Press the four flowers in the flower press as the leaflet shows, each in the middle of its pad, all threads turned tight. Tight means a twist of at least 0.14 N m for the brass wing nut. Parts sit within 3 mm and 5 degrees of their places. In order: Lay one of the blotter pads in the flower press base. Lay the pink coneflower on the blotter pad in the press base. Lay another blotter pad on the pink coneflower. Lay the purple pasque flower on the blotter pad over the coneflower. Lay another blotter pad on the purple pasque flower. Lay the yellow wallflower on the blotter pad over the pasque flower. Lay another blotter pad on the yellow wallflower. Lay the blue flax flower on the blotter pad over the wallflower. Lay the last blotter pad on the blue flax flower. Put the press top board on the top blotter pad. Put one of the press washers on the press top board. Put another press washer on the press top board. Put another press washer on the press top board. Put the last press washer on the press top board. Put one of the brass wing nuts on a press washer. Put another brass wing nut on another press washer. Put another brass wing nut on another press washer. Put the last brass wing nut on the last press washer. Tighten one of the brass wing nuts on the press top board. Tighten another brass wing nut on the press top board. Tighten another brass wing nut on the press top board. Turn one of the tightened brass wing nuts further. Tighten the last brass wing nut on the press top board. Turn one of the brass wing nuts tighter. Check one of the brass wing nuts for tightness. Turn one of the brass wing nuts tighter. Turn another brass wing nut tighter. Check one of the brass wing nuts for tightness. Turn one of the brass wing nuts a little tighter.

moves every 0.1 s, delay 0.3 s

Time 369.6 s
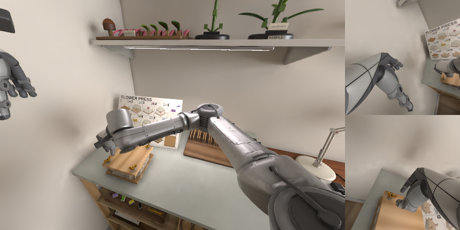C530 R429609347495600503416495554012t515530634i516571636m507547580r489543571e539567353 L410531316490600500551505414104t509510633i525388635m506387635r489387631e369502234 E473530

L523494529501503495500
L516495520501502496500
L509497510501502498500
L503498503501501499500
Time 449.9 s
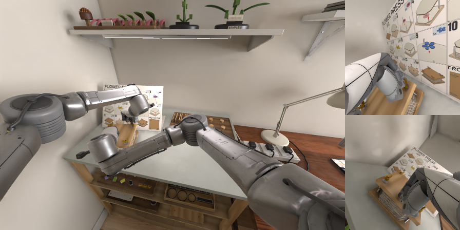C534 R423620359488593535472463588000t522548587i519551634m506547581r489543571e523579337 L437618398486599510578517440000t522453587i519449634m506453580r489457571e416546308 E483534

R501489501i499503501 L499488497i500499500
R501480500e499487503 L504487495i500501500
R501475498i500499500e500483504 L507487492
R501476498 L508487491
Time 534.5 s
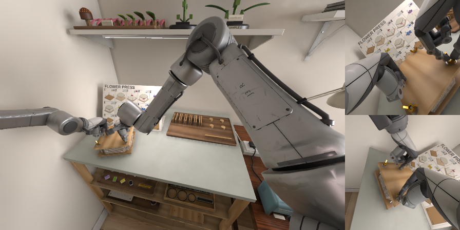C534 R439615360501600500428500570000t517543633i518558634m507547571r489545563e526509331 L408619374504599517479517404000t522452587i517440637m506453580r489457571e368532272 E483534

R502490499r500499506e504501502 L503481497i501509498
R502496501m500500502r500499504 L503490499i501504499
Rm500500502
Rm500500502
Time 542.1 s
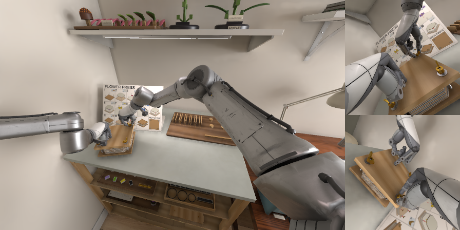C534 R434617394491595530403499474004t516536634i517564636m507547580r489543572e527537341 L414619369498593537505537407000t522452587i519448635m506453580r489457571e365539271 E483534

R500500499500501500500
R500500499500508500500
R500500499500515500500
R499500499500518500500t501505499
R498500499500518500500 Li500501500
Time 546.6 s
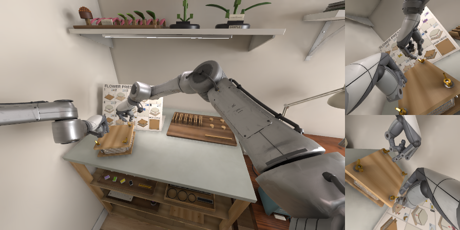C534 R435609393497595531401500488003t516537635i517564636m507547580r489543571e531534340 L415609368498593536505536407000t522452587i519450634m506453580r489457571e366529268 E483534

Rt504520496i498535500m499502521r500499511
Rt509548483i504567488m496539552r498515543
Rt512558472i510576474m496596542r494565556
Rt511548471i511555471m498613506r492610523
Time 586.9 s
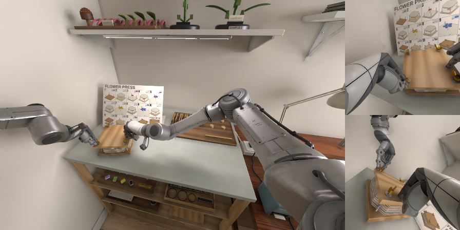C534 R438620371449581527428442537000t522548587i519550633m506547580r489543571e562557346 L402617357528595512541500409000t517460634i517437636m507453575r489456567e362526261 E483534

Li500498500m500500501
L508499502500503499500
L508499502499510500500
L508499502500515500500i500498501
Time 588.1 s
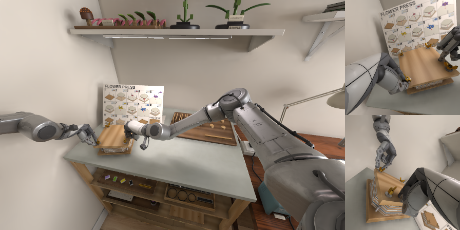C534 R438620371449581527428442537000t522548587i519549633m506547580r489543571e562557346 L402617357530595506520500402002t516463634i517437635m507453581r489456571e360530259 E483534

Ri500491496
Ri501489495 L509499502500503500500i500496501
Ri501493496 L508500502500510500500
Ri502491495 L508500503500515499500
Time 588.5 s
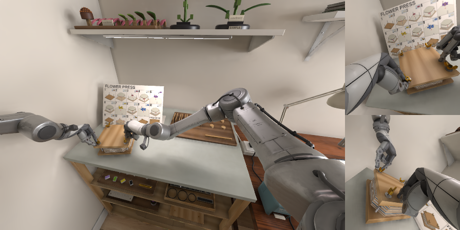C534 R438620371448581527428442537000t522548587i521547633m506547580r489543571e562557346 L402617357530595506520500402002t516463634i517437635m507453581r489456571e360530259 E483534

Ri500492496 L507500502500511499500
Ri498493496 L507499501
hold
Ri497497498
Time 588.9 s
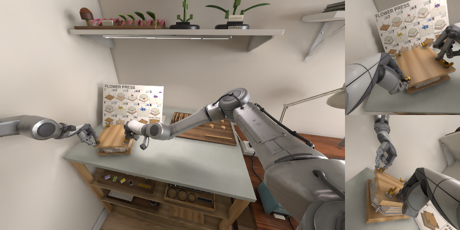C534 R438620372448581527428442537000t522546587i523546633m506547580r489543571e562557346 L402617357530595503509500400002t516463634i517436636m507453581r489456571e358535257 E483534

Ri496496498
Ri497497498
Ri500497499 Li500499500
L506499502500499500500
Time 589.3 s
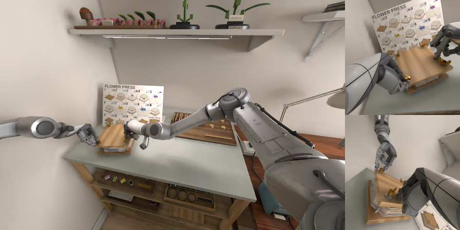C534 R438620371448581526428442537000t522548587i523544632m506547580r489543571e562557346 L402617357531595502506500400003t516463634i517435636m507453581r489456571e357537257 E483534

L507499501500493500500i500500499
Ri498501500 L507498500500487500500e513472513
Ri498501500 L507497500500484500500i500501500e519464518
Ri498502500 L506497500499483500500
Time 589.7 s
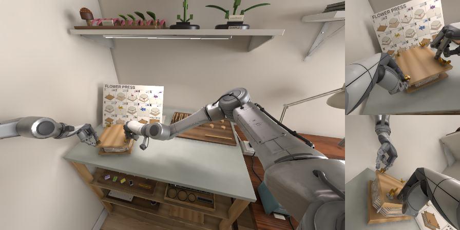C534 R438620371449582526427442537000t522547587i520544632m506547580r489543571e562557346 L402617357531595502507500400003t516463634i517434636m507453581r489456571e357537257 E483534

Ri497502500 L505497500499482500500
Ri497503500 L504498500500482500500i501502499
Ri496503500 L503498500500482500500i501503499
R501505501i496504501 L502497500500484501500i501504499
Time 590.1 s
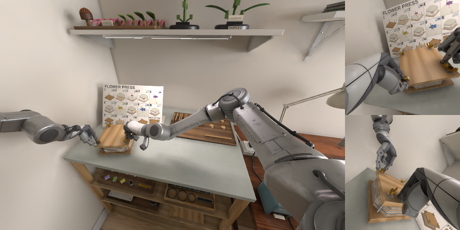C534 R438620371449582526427442537000t522546587i520546632m506547580r489543571e561557346 L402617357530595509529500404004t516463634i516434636m507453581r489456571e363524262 E483534

R500498501 L502493501500490501500
R500489501i496505501 L502488501
R500480500i497501500 L502484500i500503499
R501475498i498502500e501481500 L503482499
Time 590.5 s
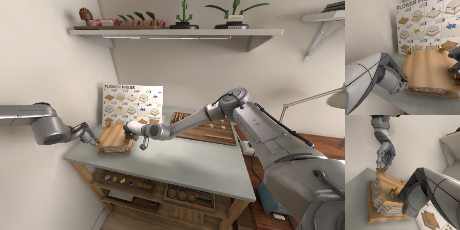C534 R438620371449582526427442537000t522546587i519547633m506547580r489543571e561557346 L403617357527595516551499414004t516463634i517434636m507453581r489456571e366521265 E483534

R502476498i499502501e501480500 L503484498
R502481499i500502501 L501490498i500499501
R501490500 L500496500500499500500i500498501
Ri500501500
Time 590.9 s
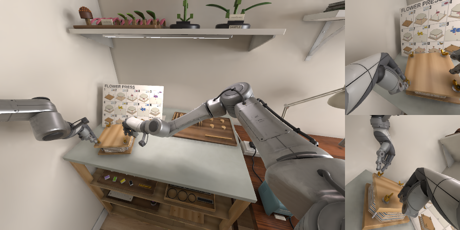C534 R438614370449582526427443537000t522547587i519549633m506547580r489543571e562551345 L403612357526595516554500416002t516463634i517438635m507453581r489456571e367517263 E483534

L501499500
hold
hold
hold
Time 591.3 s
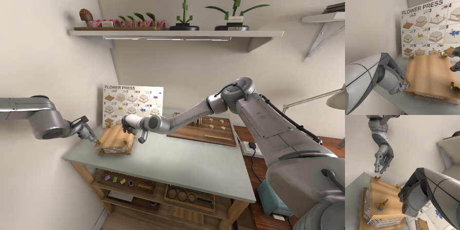C534 R438610370449582526427443537000t522547587i519550634m506547580r489543571e562547345 L403611357526595517555500416002t516463634i517436636m507453581r489456571e367517263 E483534

Ri500502501
hold
R501500499 L502499499
Ri499502500 L502499498
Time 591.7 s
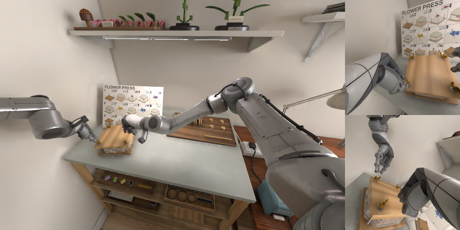C534 R438610370449582526427443537000t522547587i519549634m506547580r489543571e562547345 L403611357526595517555500416002t516463634i517436636m507453581r489456571e367517262 E483534

hold
hold
Ri500502501
R501499500i500502501 L501499499500498500500
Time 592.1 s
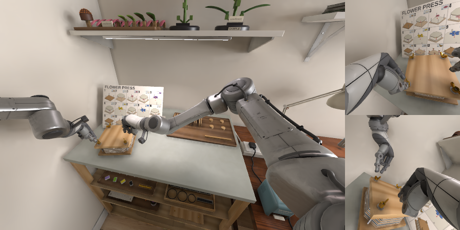C534 R438611370449582526427443537000t522547587i519551634m506547580r489543571e562548345 L403611357526595517555500416002t516463634i517436636m507453581r489456571e367517262 E483534

R502499500500499500500 L502499500499495501500
R502499499500498500500 L502498500498491502500
R502499499500497500500 L503498500496487502500
R501498499500497500500 L503498500495484503500
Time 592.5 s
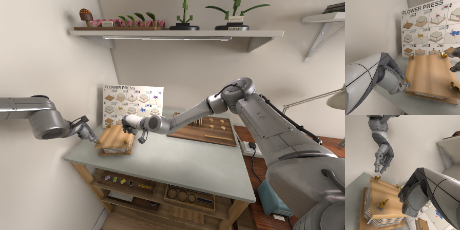C534 R438611371449582526427443537000t522547587i519551634m506547580r489543571e562548345 L403611357526595517556499417002t516463634i517436636m507453581r489456571e367517262 E483534

R501499499500496500500 L503498501495482503500
R501499499500495500500 L503498501494481503500
R502499500500494500500 L503498502494481503500
R501498500500494500500 L503499502494481504500
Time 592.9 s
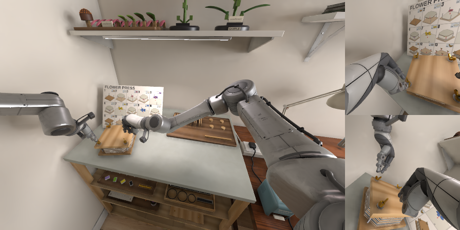C534 R438610371448582525426443535000t522548587i519551634m506547580r489543571e563550345 L403610357521596516569497428002t516463634i517436636m507453581r489456571e370515267 E483534

R502499501500494500500 L503500501494481504500
R502499500500494500500 L503500501495481503500e524501524
R502499501500494500500 L502499502495481503500
R501499500500494501500 L502499502494481503500
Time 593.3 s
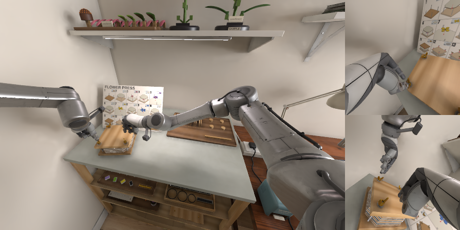C534 R438610371447582520423443529000t522548587i519551634m506547580r489543571e566555345 L404610358513598513587496450002t516463634i517436636m507453581r489456571e378514276 E483534

R501499501500495501500 L502500501494481503500
R501499501500496500500 L502501501495483503500
R501498500500497500500 L502501501496485503500
R501499499500498501500 L501501500497487502500
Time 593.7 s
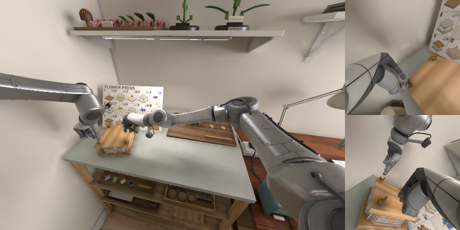C534 R439610371445582516421443522000t522548587i519551634m506547580r489543571e569566343 L404610359505600508597496477002t516463634i517436636m507453581r489456571e387515285 E483534

R501499499500499501500 L500500499497490501500
R500499499500499500500 L500500499498494501500
L500500499499497501500
R500499498 L500499499
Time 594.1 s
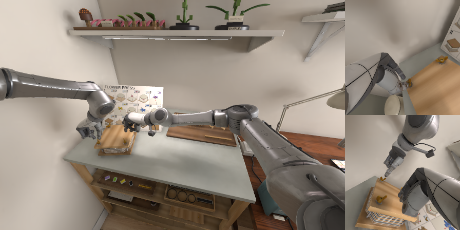C534 R439610372444582513420443518000t522548587i519551634m506547580r489543571e570572342 L404611359501600502600499500002t516463634i517436636m507453581r489456571e394518291 E483534

L500499499500499500500
hold
hold
hold
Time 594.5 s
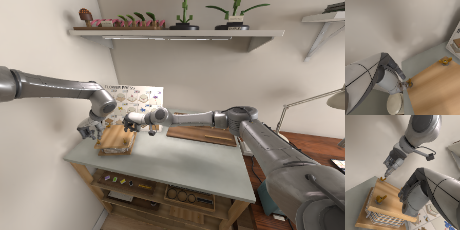C534 R439610372444582512420443517000t522548587i519551634m506547580r489543571e570573342 L404611359500600500600500506002t516463634i517436636m507453581r489456571e395519292 E483534

hold
hold
R499498498 L499498498
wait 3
R500505498 L501503499500501500500
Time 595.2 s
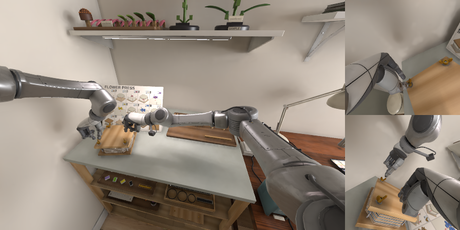C534 R439610372444582512420443517000t522548587i519551634m506547580r489543571e570573342 L404611359500600500600500506002t516463634i517436636m507453581r489456571e395519292 E483534

R500512498500500501500 L501507498
R500515499 L500510498500501500500
R500515499 L500510499
R500514498 L500509499
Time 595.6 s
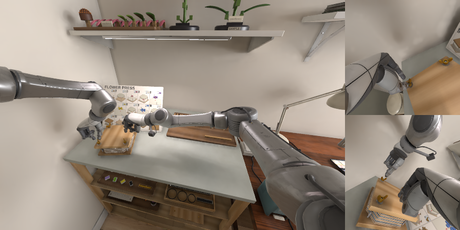C534 R439612371444582512420443517000t522548587i519551634m506547580r489543571e570573342 L404612359500600500600500506002t516463634i517436636m507453581r489456571e395519293 E483534

R500512498500500500500 L500508499
R501510499 L500506499
R500508499 L500504499500502500500
R500508499 L500501498500511500500
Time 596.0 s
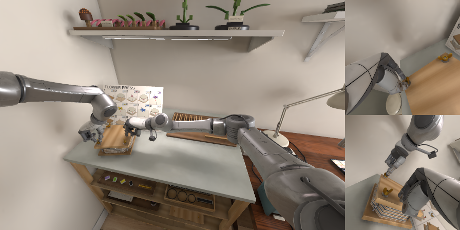C534 R439618371444582512420442517000t522548587i519551634m506547580r489543571e570581340 L404616359500600500600500505002t516463634i517436636m507453581r489456571e395522293 E483534

R500506499 L500500498500521500500
R500505498 L500499499500527500500
L500499499500528500500
L499500499501528500500
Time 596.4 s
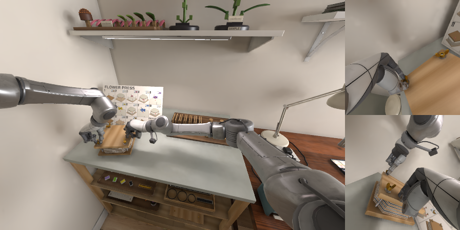C534 R439622372443581512420442517000t522548587i519552635m506547580r489543571e569586339 L404618359500600500600500495003t516463634i517436636m507453581r489456571e394522293 E483534

Ri500498499 L499500499501526500500t500499500e487494487
L499499499500516500500i500501499
L499500499500506500500i500503499
Ri500497499 L498500499t500498500i500505498
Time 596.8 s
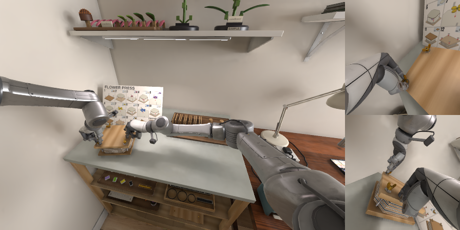C534 R439622372443581512421442517000t522548587i519553635m506547580r489543571e569587339 L404618359500600500590501456005t516464634i517434636m507453581r489456571e388519288 E483534

Li501506498
Ri500496499 Li501507498
L498500499500503500500i501508498
L498500499500508500500i501509498
Ri500495498 L498500499500513500500i501510498
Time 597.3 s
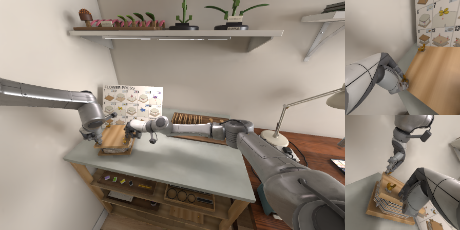C534 R439622372443581512421442517000t522548587i518554635m506547580r489543571e569587339 L404618359500600500585501448005t516463635i516431636m507453581r489456571e386517286 E483534

L497500499500511500500i501511497
Ri501495498 L497500499i502513497
Ri501494498 Li502515496
Li503516496
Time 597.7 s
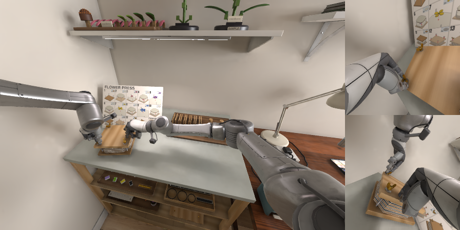C534 R439622372443581512421442517000t522548587i518553635m506547580r489543571e569587339 L404618359500600500581500441005t516463635i516430637m507453581r489456571e385517285 E483534

R500504500 L498500499500501499500i503518495
L498500499500490499500i503519495
Ri501494498 L499500499500478500500t500500499i503519494
L500500499499472500500i503519494
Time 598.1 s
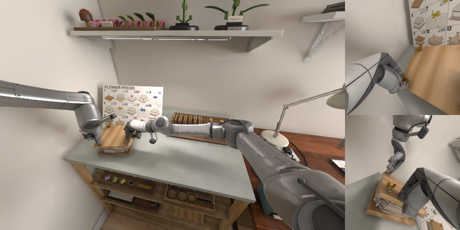C534 R438622372443581512421442517000t522548587i518553635m506547580r489543571e569587339 L404618359500600500580501440005t516462635i516429637m507453581r489456571e385517284 E483534

R501503500 L501499498499471500500
R501496499 L501494498500481500500
R501487499 L502490499t501497499
R500479499 L502485499500499500500t501497499i501504498
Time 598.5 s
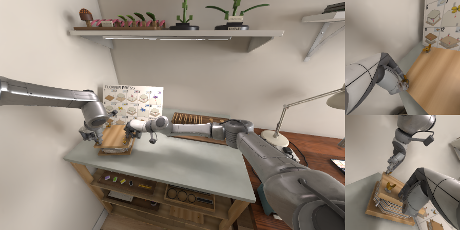C534 R439622372443581512421442517000t522548587i519552635m506547580r489543571e569586339 L404618359500600500593500464004t516465634i517437635m507453581r489456571e389519288 E483534

R500475498i500501500 L502482498i500501500
R501476498i500502501 L501485498t500499501i499492503
R501481499 L500490499t500500501i498490503
R500489500 Lt500501501i499491502
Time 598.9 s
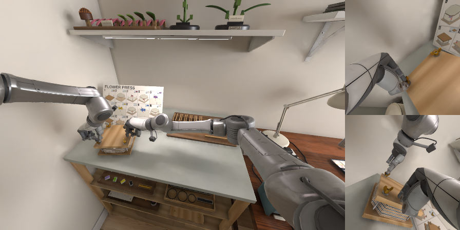C534 R439617371444582512420442518000t522547587i519548633m506547580r489543571e570581340 L404614359500600500598500481000t516463634i519447632m507453580r489456571e392518289 E483534

Ri499502501 Li499495501
hold
hold
hold
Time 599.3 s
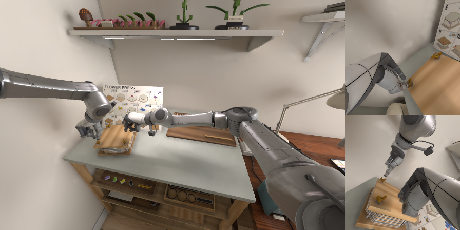C534 R439610372444582512420442518000t522547587i519550634m506547580r489543571e570573342 L404610359500600500598500481001t516462634i517438635m507453581r489456571e391516288 E483534

hold
R501499499500499500500
R504500502499498499500
R508501505498496498500
R512499507498493499500e502511497
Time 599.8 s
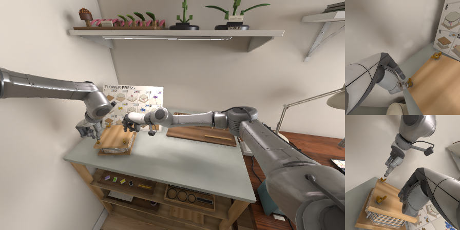C534 R439610372444582512420442518000t522548587i519551634m506547580r489543571e570573342 L404610359500600500598500481002t516463634i517436635m507453581r489456571e391516288 E483534

R515496509497491502500e504510497
R516491511498490506500e504510497
R517487513499489510500e505511496
R518482514501490513500e504511496
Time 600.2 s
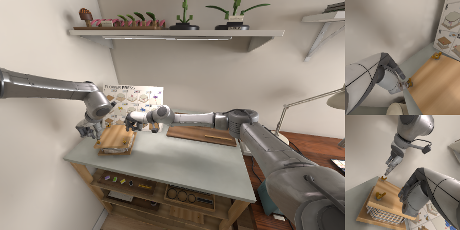C534 R442611373445583507418444514000t522548587i519551634m506547580r489543571e572576341 L404610359500600500598500481002t516463634i517436635m507453581r489456571e391516288 E483534

R518480516502493515500e503509497
R516481516503496515500e503507497
R513484513503498513500e501506498
R508490508502500509500e499505499
